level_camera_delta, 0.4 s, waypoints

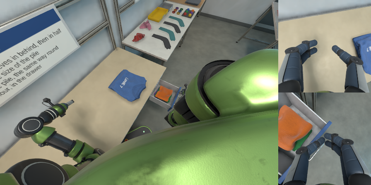R 453 853 448, 10 82 57, 94 -26 22, 0, tips 0 -7 145, 12 7 147, -12 7 146. L -481 586 203, -34 79 51, 79 -6 62, 39, tips 0 29 146, 12 -27 146, -12 -27 147. Base. Head -26 63. Camera 1694, 0 89 45, 100 0 0

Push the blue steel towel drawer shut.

R520513484513470486500t500528481i500476487m500477487 L500500500500500500501t500500500i500500500m500500500 B500500500 E500500
